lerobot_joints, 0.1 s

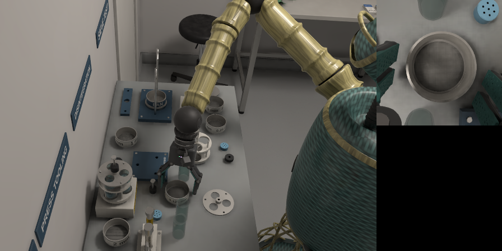R joints 120 13 61 119 116 37 -17, 515 195 835, -10 38 -92, 97 25 -1, 100. Torso joints 498. Camera 187 951 1868, 28 -68 -68, -90 -44 7
{"j1.pos": 119.7, "j2.pos": 13.4, "j3.pos": 61.1, "j4.pos": 118.8, "j5.pos": 116.2, "j6.pos": 37.0, "j7.pos": -16.8, "grip.pos": 89, "t1.pos": 497.8}

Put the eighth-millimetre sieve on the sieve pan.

{"j1.pos": 119.8, "j2.pos": 12.9, "j3.pos": 60.1, "j4.pos": 118.9, "j5.pos": 115.9, "j6.pos": 35.9, "j7.pos": -16.7, "grip.pos": 89, "t1.pos": 497.9}
